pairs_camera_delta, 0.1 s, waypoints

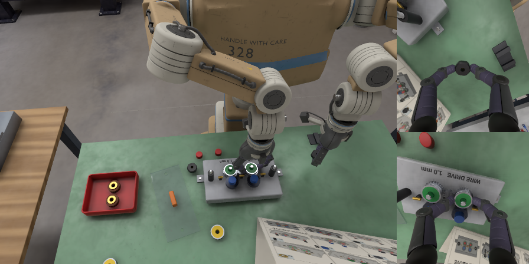R 155 105 742, 4 56 83, 97 -22 10, 31, tips 0 -23 146, 0 24 146. L 339 63 718, 5 56 82, 50 -73 47, 25, tips 0 21 146, 0 -21 147. Base. Camera 731, -5 -56 -82

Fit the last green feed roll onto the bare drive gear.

R: position x=-1 y=-1 z=-1 rotation rx=-0.2 ry=+0.1 rz=-0.1 grip=-14 thumb thumb_x=+0 thumb_y=+11 thumb_z=-3 index index_x=+0 index_y=-16 index_z=-5 | L: position x=+0 y=+0 z=+0 grip=-14 thumb thumb_x=+0 thumb_y=-16 thumb_z=-5 index index_x=+0 index_y=+23 index_z=-9 | base forward=+0 left=+0 turn_left=+0.0
